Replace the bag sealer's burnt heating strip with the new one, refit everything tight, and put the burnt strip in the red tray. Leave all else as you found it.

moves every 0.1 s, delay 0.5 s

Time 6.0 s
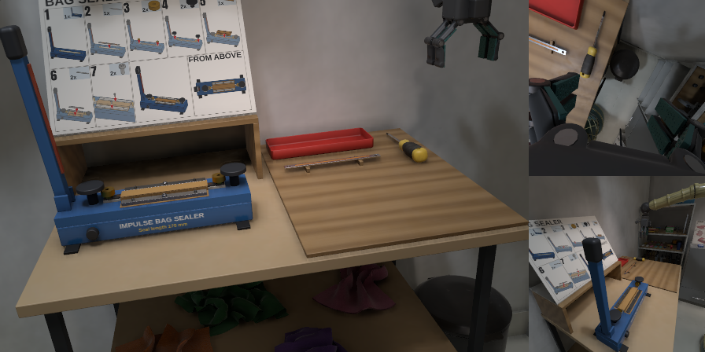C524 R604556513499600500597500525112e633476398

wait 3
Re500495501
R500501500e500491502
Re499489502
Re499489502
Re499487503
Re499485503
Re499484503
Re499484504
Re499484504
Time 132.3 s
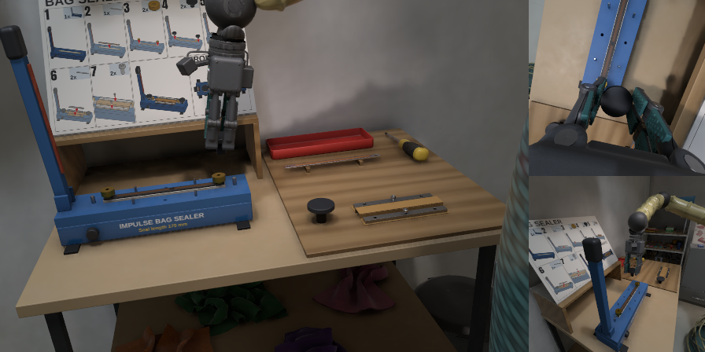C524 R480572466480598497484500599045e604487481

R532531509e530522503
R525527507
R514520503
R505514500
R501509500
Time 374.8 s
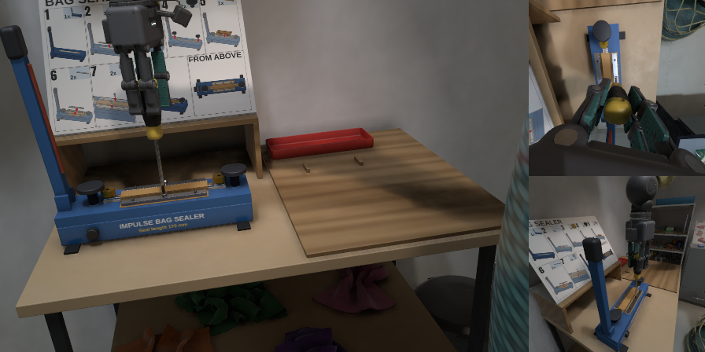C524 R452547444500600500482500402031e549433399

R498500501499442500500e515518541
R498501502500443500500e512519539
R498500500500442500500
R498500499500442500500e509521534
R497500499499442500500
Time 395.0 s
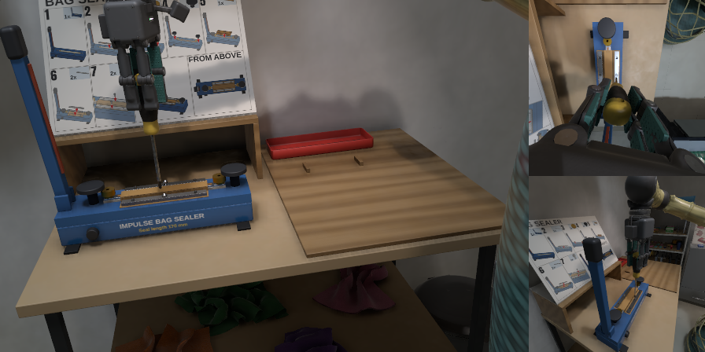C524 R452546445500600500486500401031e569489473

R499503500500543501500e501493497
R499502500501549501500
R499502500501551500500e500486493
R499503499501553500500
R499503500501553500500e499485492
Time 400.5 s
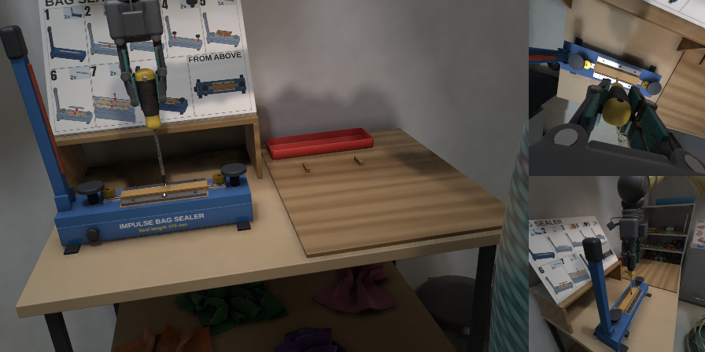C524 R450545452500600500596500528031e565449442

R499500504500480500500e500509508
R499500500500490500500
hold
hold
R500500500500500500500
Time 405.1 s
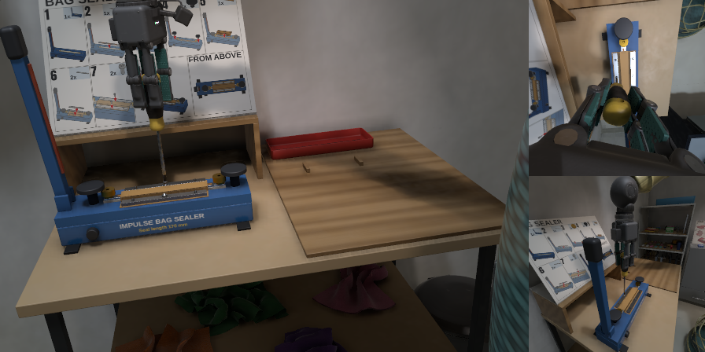C524 R450548459500600500479500402031e548438409

R497499500499442500500e516513537
R498500499499442500500
R499500500500442500500e514517534
R499501500500442500500
R499500499499442500500e511519530
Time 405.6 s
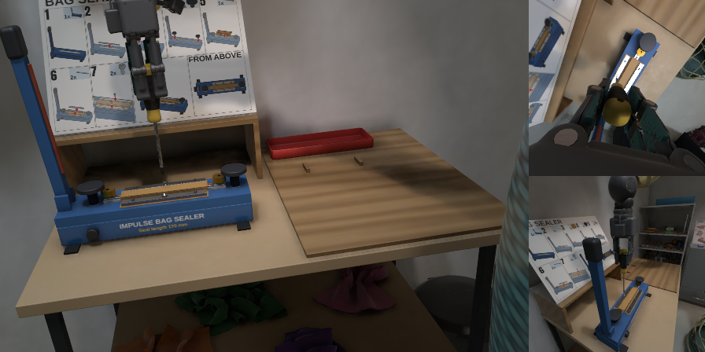C524 R449545459500600500545500411031e553439419

R498500498499442500500e509520529
R498501499500443500500
R499501499500445500500e507520524
R500500497500444500500
R500500498500444500500e506521522
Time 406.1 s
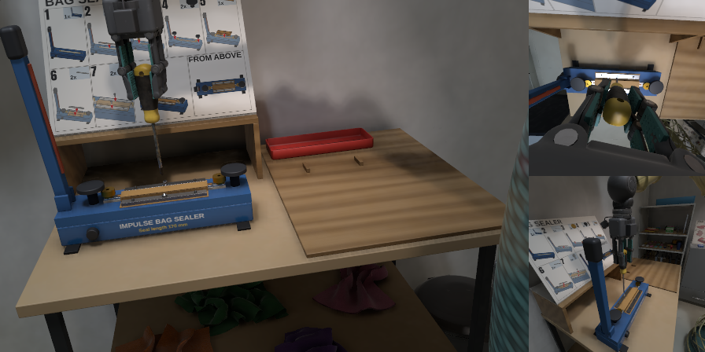C524 R448545459500600500600500501031e560448437

R500500499499444499500
R501500499499445499500e504520518
R501500498500445500500
R502500498500447500500e504518515
R502500498500448500500
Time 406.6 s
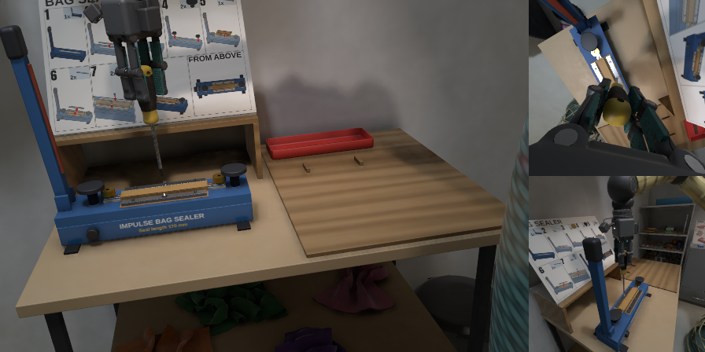C524 R448545458499600500545500589031e565458451

R501501499499447500500e503518513
R501500499499447499500e502518512
R502500499500447499500
R502500499500447500500e503516511
R502499500500447500500
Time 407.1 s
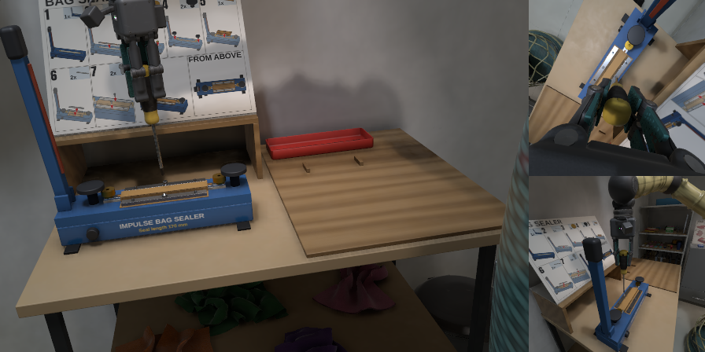C524 R448545458500600500444500583031e567469461

R502500501500447500500e502516509
R501500500500448500500
R501500500500449499500e500516508
R501499501500450499500
R500500501499449500500e500514507
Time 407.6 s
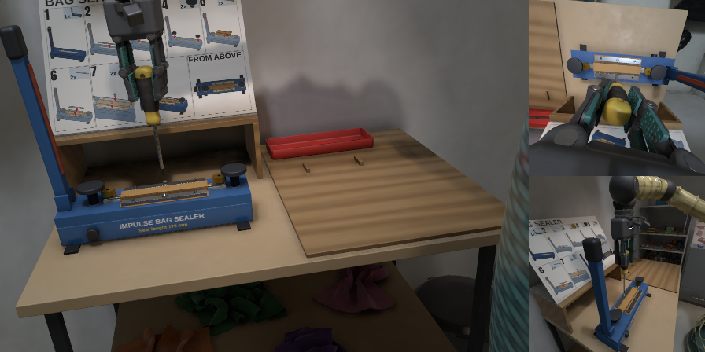C524 R449546458500600500400500496031e569478468

R500500500499457500500
R500500499500477500500e499512505
hold
R500500500500499500500
hold
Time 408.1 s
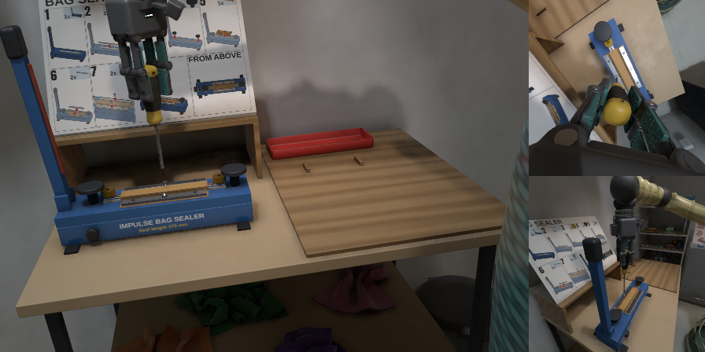C524 R450546458500600500448500414031e570486472

hold
R500503501
R501506501e500505502
R501506501e499506502
R500505500500501500500
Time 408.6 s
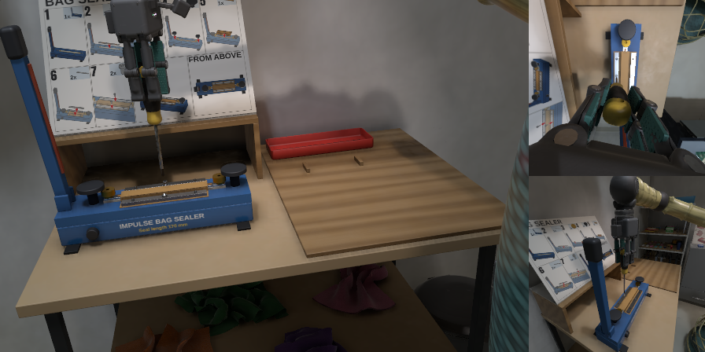C524 R450546458500600500487500401031e570491474

R500505499500505500500
R500505499501512500500
R499503500501527500500e499495498
R499504500500543500500
R499504500501550500500e500491496
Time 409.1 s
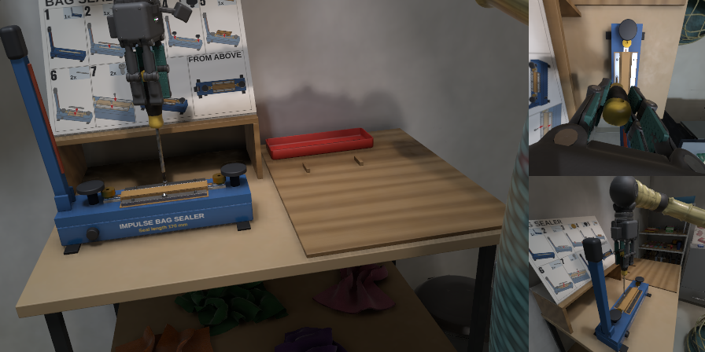C524 R451548459500600500487500401031e570493475

R499504499501551500500e499490495
R498504499501551500500e498487493
R498504499501552500500e498486493
R498504499501551500500e498487493
R497504500501552500500e498486492
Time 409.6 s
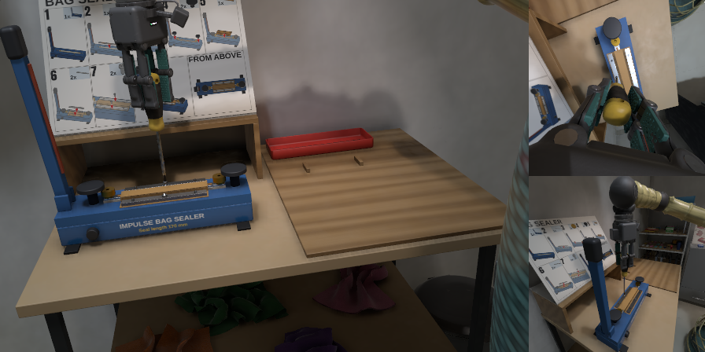C524 R450549459500600499449499414031e569490474

R497504500501553500500e497486491
R497504500501554500500e497486491
R497504500501554501500e498484490
R497504501501553501500e498483489
R498504501501553501500e498484489
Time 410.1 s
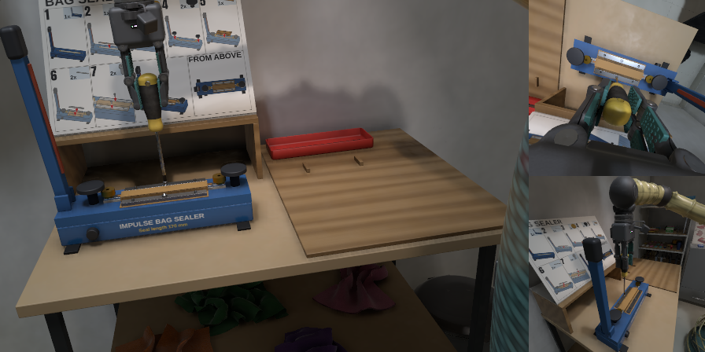C524 R450549458500600499400500495031e569483470

R498504501501554501500e497483488
R498504502501554501500e497482487
R499504502501554500500e496483486
R499504501501553500500e496483485
R500504501501553500500e496481484
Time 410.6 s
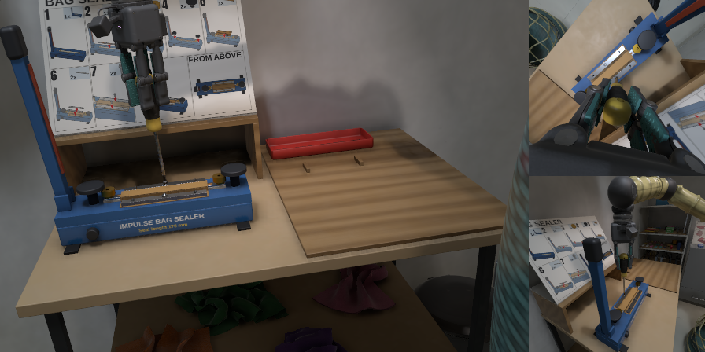C524 R449549458500600499443501582031e567475465

R500504500501555501500e495480482
R501504500501556500500e495480480
R501504500501556500500e493481479
R501504500501556500500e492481477
R501504499501557501500e491480475
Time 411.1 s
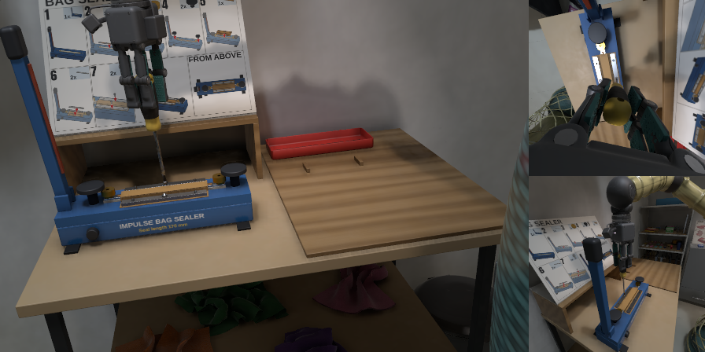C524 R448549459500600499540501592031e566465458

R501504499501559501500e490480472
R501504499501558501500e488481470
R501504499501559501500e487481468
R502504498501559500500e485482466
R502504498501559500500e484483464
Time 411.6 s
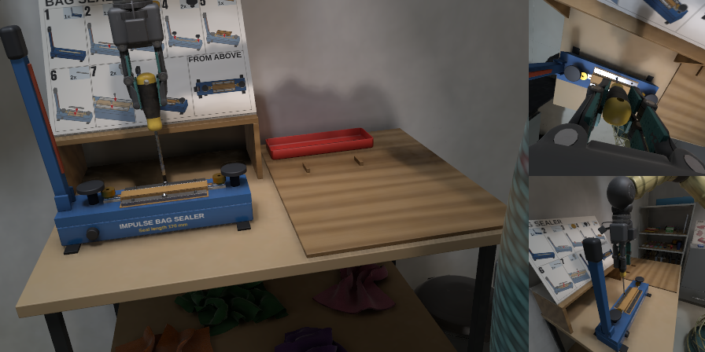C524 R449549460500600500599500511031e563455447

R503504498501560500500e482485461
R502504498501556499500e481489462
R502504498501537499500e484494470
R501503498501513498500e489498482
hold
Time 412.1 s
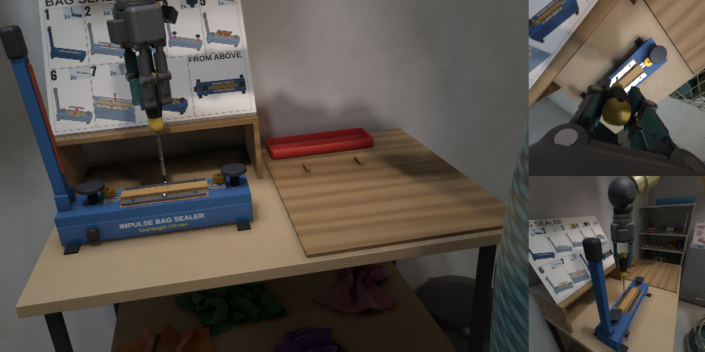C524 R450549460500600500553500415031e557444430

hold
hold
R500500500e493500493
R498496500e491499488
R498492499500496499500e492498487
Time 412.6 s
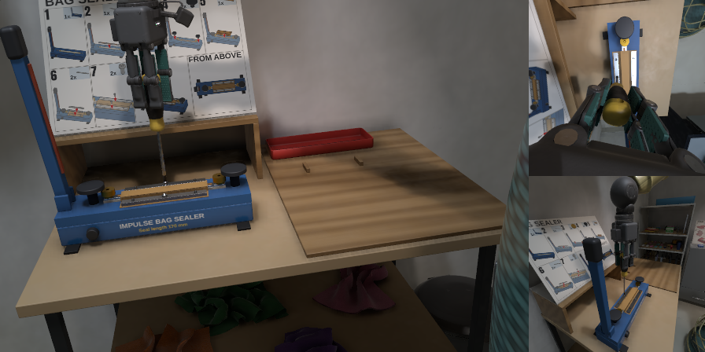C524 R450549459499600500479500402031e551439415

R499489499500488499500e494497486
R499491500500475500500e500499497
R498496501500463500500e508502514
R498499501500456500500e513505526
R498499501499449500500
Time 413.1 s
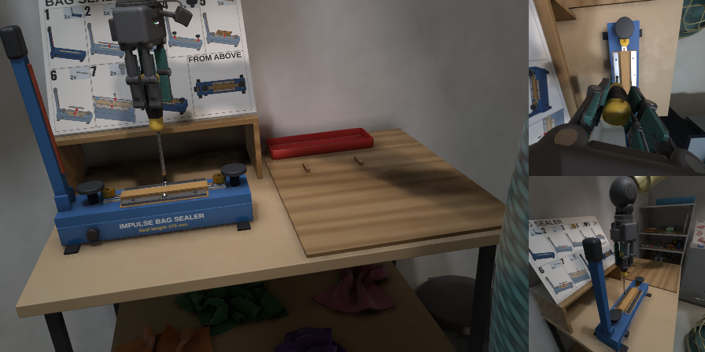C524 R450549459500600500478500402031e549439413

R497499500499444500500
R497500500499443500500e516513537
R498501500499442500500
R499500500499441500500e515516535
R499500499500442500500
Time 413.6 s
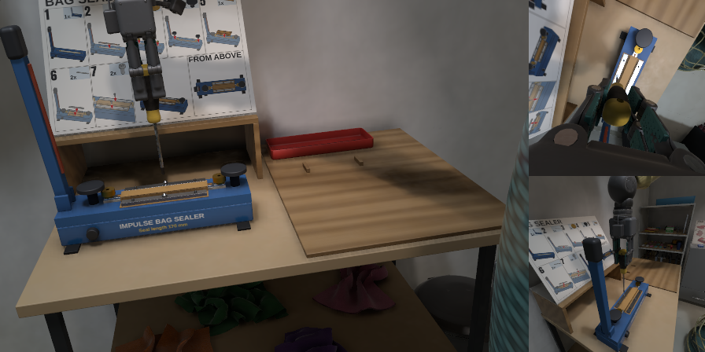C524 R449545459500600501532500405031e551439415

R499500499500442500500e512519530
R499500499499443500500
R499501499499443500500e509521527
R499501499500444500500
R499500498500445500500e506520522
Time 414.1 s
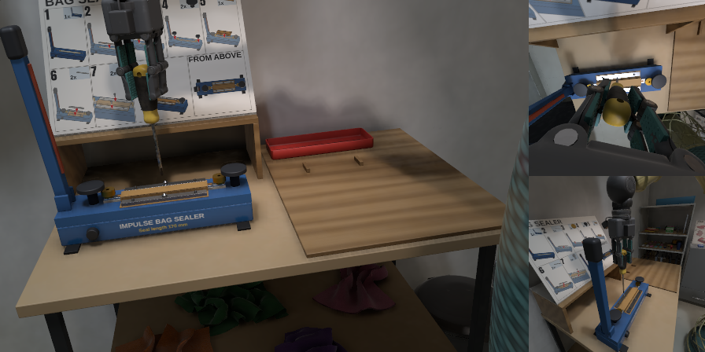C524 R448545459500600500599500486031e559446434

R500500498500445500500
R501500499499445499500e506520520
R501500498499445499500
R501501498500446500500e505519517
R502500498500447500500
